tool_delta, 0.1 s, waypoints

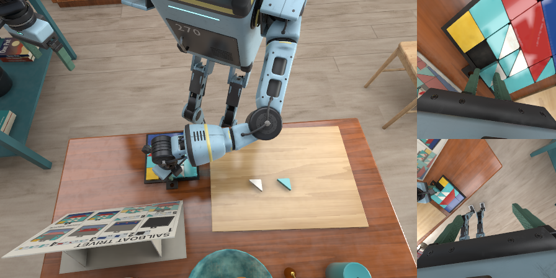R -451 510 516, 0 100 0, -91 0 41, 110. L -150 883 304, 1 100 0, 66 -1 75, 30. Camera 918, -2 89 45, 100 2 0

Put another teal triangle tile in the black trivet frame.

R500500500 L500500500501500499512
